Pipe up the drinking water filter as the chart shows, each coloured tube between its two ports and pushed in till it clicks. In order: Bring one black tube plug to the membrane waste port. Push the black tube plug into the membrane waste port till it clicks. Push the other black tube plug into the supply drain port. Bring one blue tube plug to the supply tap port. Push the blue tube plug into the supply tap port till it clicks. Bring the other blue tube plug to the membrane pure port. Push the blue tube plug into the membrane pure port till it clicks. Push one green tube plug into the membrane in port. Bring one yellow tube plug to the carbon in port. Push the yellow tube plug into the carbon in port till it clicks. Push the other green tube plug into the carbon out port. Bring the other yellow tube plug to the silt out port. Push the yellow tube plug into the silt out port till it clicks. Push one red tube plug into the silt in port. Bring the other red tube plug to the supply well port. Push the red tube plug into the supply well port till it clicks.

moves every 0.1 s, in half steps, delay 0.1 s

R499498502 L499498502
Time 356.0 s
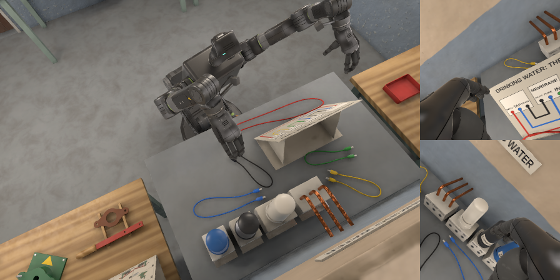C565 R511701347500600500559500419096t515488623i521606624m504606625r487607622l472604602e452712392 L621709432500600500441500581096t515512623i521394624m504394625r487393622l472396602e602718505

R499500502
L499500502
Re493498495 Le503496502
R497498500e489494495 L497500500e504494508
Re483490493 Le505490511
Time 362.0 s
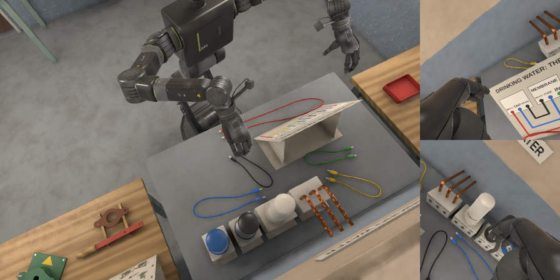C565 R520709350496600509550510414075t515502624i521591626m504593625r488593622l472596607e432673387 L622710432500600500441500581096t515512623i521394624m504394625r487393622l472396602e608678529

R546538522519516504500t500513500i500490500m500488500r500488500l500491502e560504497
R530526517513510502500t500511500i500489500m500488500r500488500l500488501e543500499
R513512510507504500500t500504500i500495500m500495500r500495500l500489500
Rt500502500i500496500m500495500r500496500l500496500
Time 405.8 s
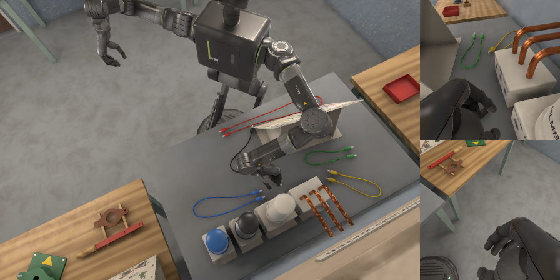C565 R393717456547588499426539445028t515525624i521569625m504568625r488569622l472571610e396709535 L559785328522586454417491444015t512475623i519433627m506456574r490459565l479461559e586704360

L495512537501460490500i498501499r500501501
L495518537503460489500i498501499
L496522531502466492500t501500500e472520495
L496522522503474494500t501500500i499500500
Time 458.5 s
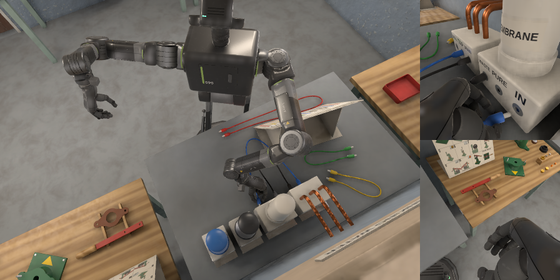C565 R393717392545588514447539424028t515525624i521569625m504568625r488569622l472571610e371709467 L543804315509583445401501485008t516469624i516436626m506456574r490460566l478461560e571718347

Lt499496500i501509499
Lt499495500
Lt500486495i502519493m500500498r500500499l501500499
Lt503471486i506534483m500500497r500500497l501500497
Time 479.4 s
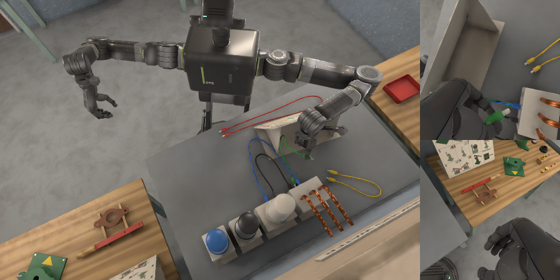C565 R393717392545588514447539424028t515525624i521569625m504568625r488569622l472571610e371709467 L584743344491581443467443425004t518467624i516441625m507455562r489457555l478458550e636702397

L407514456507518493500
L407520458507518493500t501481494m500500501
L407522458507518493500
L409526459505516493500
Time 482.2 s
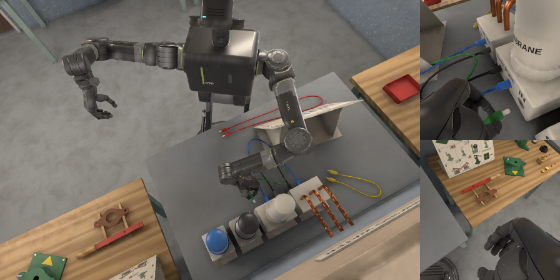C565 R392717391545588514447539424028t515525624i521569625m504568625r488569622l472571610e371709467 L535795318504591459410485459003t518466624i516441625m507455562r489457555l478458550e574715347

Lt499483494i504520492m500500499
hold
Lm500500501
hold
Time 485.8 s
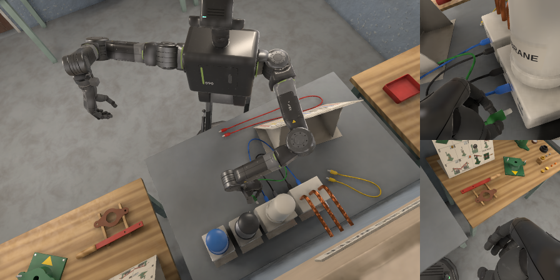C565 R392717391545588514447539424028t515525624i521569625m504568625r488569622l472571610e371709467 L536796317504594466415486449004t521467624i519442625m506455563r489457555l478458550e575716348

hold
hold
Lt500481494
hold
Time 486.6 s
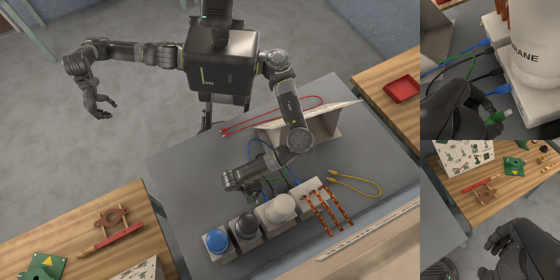C565 R392717391545588514447539424028t515525624i521569625m504568625r488569622l472571610e371709467 L536796317504594466415486449004t520468624i519442625m506455563r489457555l478458550e575716348

hold
hold
Lt502480492i500519492
hold
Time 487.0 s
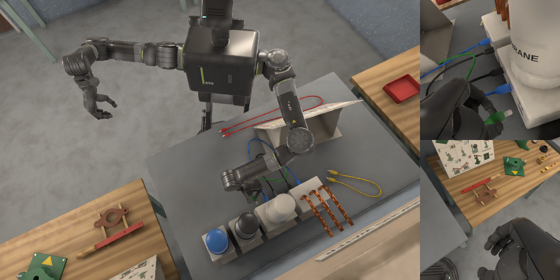C565 R392717391545588514447539424028t515525624i521569625m504568625r488569622l472571610e371709467 L536796317504594466415486449004t520468624i519442625m506455563r489457555l478458550e575716348

Lt502480493i502518493
hold
hold
hold
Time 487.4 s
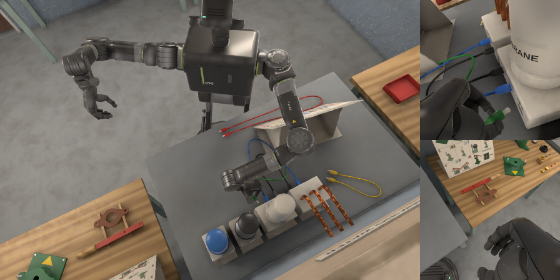C565 R392717391545588514447539424028t515525624i521569625m504568625r488569622l472571610e371709467 L536796317504594466415486449004t521467624i516441625m506455563r489457555l478458550e575716348

L502500500t500482494i503519492
L506502497500508498500
L509504494500514498500e502494500
L510502490t499481493e502490500
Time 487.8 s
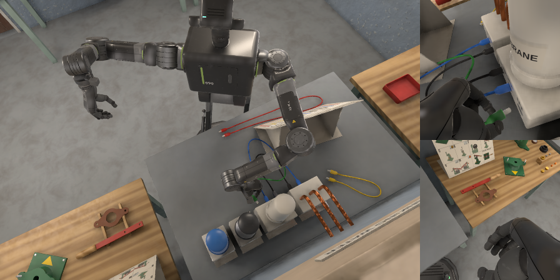C565 R392717391545588514447539424028t515525624i521569625m504568625r488569622l472571610e371709467 L537796316504594466414486451004t521467624i517441625m506455563r489457555l478458550e575716348

L510500488
L508498488
L508500488
L508500488
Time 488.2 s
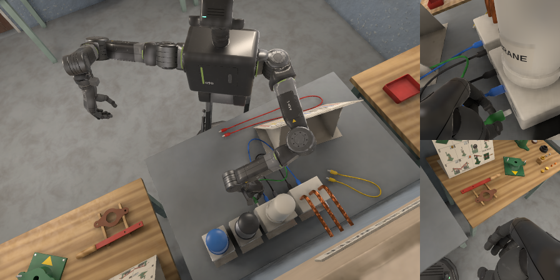C565 R392717391545588514447539424028t515525624i521569625m504568625r488569622l472571610e371709467 L538796314503594466412486455004t519467624i518441625m506455563r489457555l478458550e575714347

L508498488
L505498493498502500500
hold
Lt502479492i502522490
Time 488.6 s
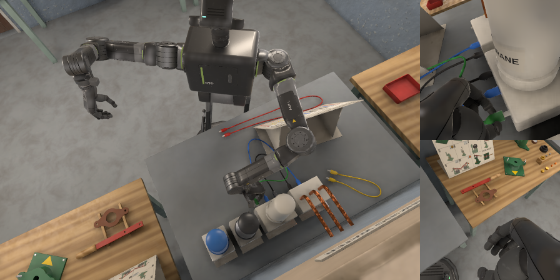C565 R392717391545588514447539424028t515525624i521569625m504568625r488569622l472571610e371709467 L539796312503594466412486455004t518467624i518441625m506455563r489457555l478458550e575714348

Lt503475490i503526488
Lt503471487i502530484
Lt503468485i501534481
Lt504469486i504532483
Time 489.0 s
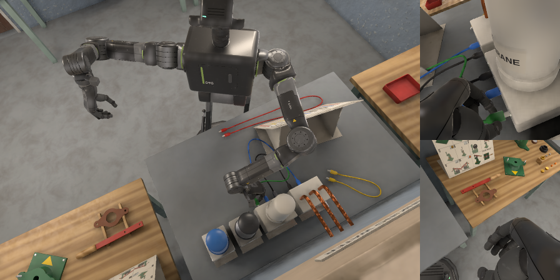C565 R393717391545588514447539424028t515525624i521569625m504568625r488569622l472571610e371709467 L539796312503594465412486455003t518466624i518441625m506455563r489457555l478458550e575714348

Lt504477491i504524489m500500499
Lt503482493i503519492
Lt503480493i504520492
L502500502498498500500t503474489i505526488
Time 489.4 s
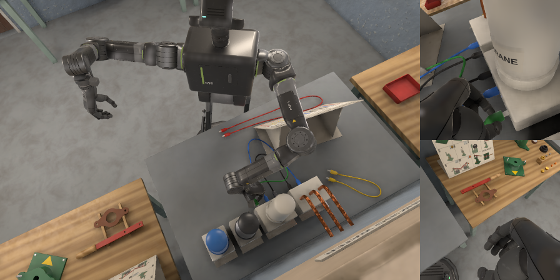C565 R392717391545588514447539424028t515525624i521569625m504568625r488569622l472571610e371709467 L539796312503594465411486456004t518467624i516441625m506455562r489457555l478458550e575714347

L502500502493498497500t502477491i503524489
L502500500489498494500t503476490i503525488
L503500495491498494500t502482494i502520492
L506498487t503481493
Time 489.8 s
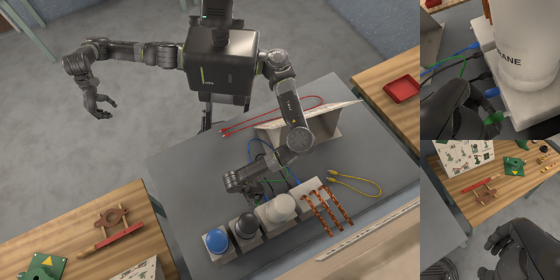C565 R392717391545588514447539424028t515525624i521569625m504568625r488569622l472571610e371709467 L539796312505592462412486456004t518467624i517441625m506455562r489457555l478458550e575715347

L507498482t504476491i505524489m500500501
L507498481t505472488i506529486
L507498481t505468485i507532482
L508496478t506465482i508536479
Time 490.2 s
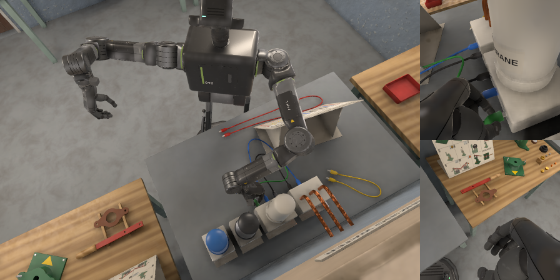C565 R392717392545588514447539424028t515525624i521569625m504568625r488569622l472571610e371709467 L539797311506592461412487455003t516466624i516441625m506455562r489457555l478458550e574715347

L508496478t507462479i509539475
L506498477i510540475
L506496477
L504496479
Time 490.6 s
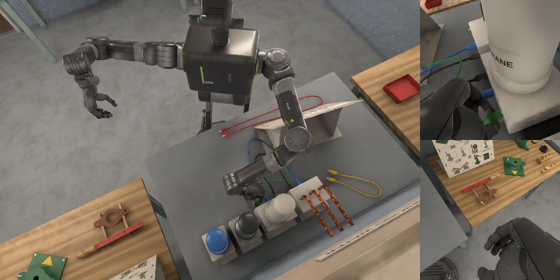C565 R392717392545588514447539424028t515525624i521569625m504568625r488569622l472571610e371709467 L540796309506592461412487455002t516464623i516440625m506455563r489457555l478458550e573715347

L504496479
Lt505464480i509542475
L507498481
L507500484
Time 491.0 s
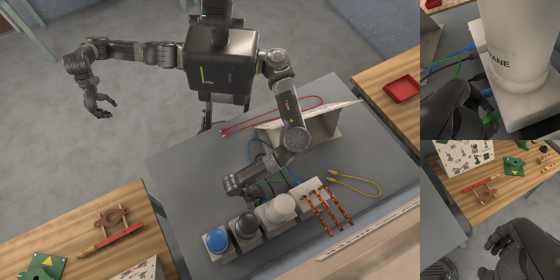C565 R392717392545588514447539424028t515525624i521569625m504568625r488569622l472571610e371709467 L540796309506592461412487455001t514463622i515438626m506455563r489457555l478458550e573715347

L507500495
L507500503
L505500507
L504500509
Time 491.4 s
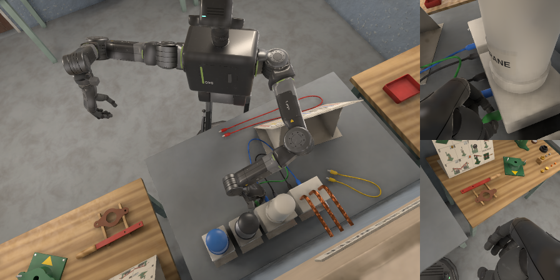C565 R392717391545588514447539424028t515525624i521569625m504568625r488569622l472571610e371709467 L540796309506592460412486455001t514463622i515438626m506455563r489457555l478458550e574715347

hold
hold
Lt506467483i508538479
Lt502484494i503519493
Lt499500500i500499500
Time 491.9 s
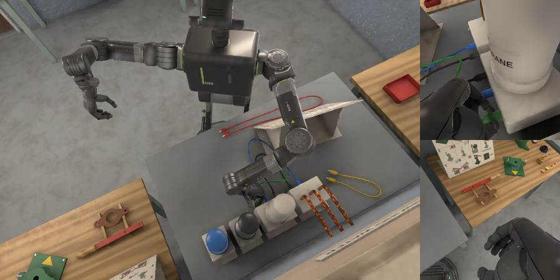C565 R392717391545588514447539424028t515525624i521569625m504568625r488569622l472571610e371709467 L540797309506591460412486455002t515464623i516439625m506455563r489457555l478458550e574715347

Lt500500499
Lt500500499i500498500
Lt500500499i500498500
Lt500502500i500496500
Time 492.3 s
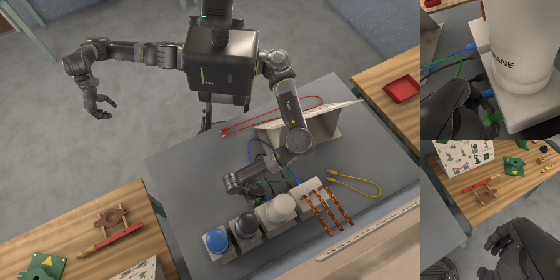C565 R392717391545588514447539424028t515525624i521569625m504568625r488569622l472571610e371709467 L540797310506591460412486455006t515467623i516437626m506455563r489457555l478458550e574715347

Lt499507501i499494500m500502504r500502504l501502503
L502498502t500509501i499496500m500501504r501504505l501502505
Lt500506501m500501508r500501505l500501504
Lt501502501r500500503l501501505
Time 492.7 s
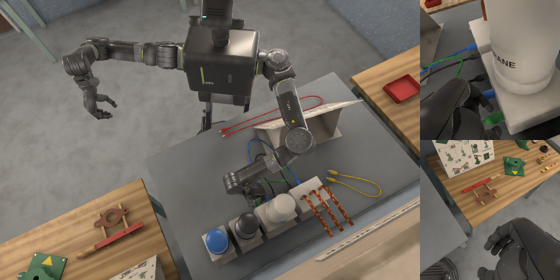C565 R392717391545588514447539424028t515525624i521569625m504568625r488569622l472571610e371709467 L540797310506591460412487455016t515474624i515431626m506456566r490460559l478460554e574715347

L500482502r500500502
L501462504t500499500m500500502r500500502l501501504
L502442514499498504500m500500502r500500502l500500502
L502432524497496507500m500500502r500500502l500500502
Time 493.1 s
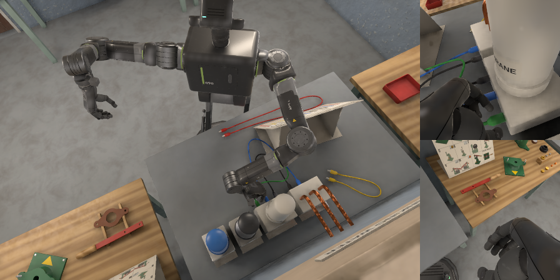C565 R392717391545588514447539424028t515525624i521569625m504568625r488569622l472571610e371709467 L540792310506591460412486455016t515475624i515431626m507457572r490459563l479461558e575713347

L506424535496492513500m500500502r500500502e544454508
L510424545494486521500r500500502
L513424550490480526500
L514422554489478528500
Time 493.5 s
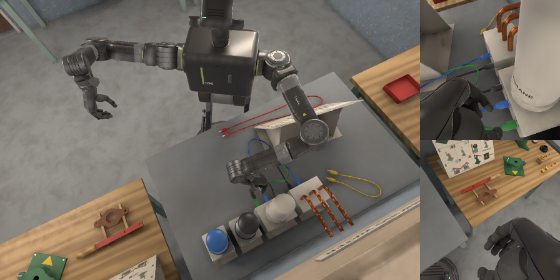C565 R392717391545588514447539424028t515525624i521569625m504568625r488569622l472571610e371709467 L541778317499590457417475450015t515475624i515431626m507457574r490459565l479461560e584705349

L514420554488480526500
L516418556488480526500
L513428549490482522500
L511446537493486518500
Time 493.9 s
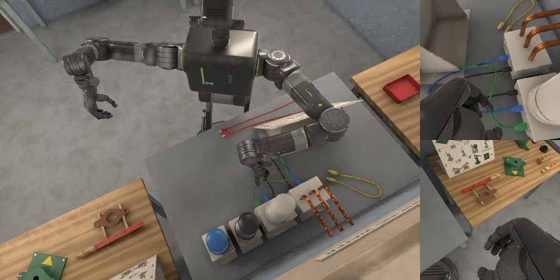C565 R392717391545588514447539424028t515525624i521569625m504568625r488569622l472571610e371709467 L543762328490585449430457442015t515475624i515431626m507457574r490459566l479461560e598699355

L508470521495492509500
L503486508
hold
hold
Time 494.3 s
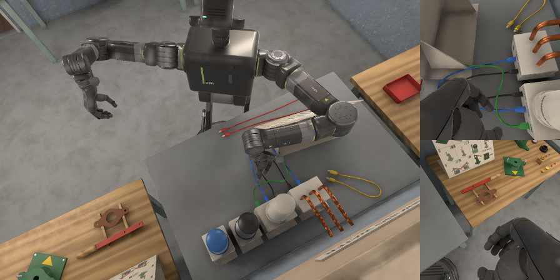C565 R392717391545588514447539424028t515525624i521569625m504568625r488569622l472571610e371709467 L544757331488583446436452440015t515475624i515431626m507457574r490459566l479461560e604697359

hold
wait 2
L504502501501496504500
L509512505504486509500
L516530509510466521500
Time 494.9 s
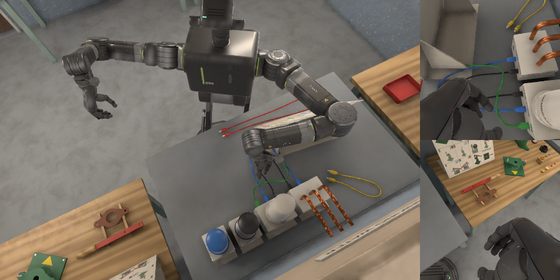C565 R392717391545588514447539424028t515525624i521569625m504568625r488569622l472571610e371709467 L543757331488583446436452440015t515475624i515431626m507457574r490459566l479461560e604697359

L523546516514444532500
L535558524520420541500
L544564529524400544500e577554566
L554564531530382543500e579560581
